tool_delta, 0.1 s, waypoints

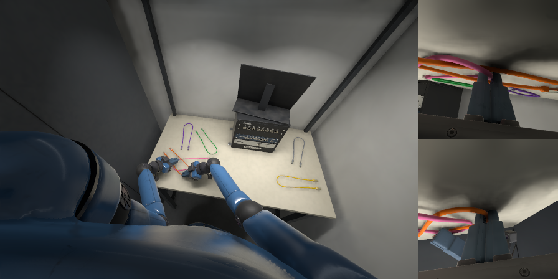R -150 844 353, -77 64 2, -3 0 -100, 4. L -216 844 447, 54 61 57, -72 0 69, 5. Base. Camera 863, 0 81 59, 100 0 0

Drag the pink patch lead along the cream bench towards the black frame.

R502498503500501500496 L480510494501502500495 B500500500
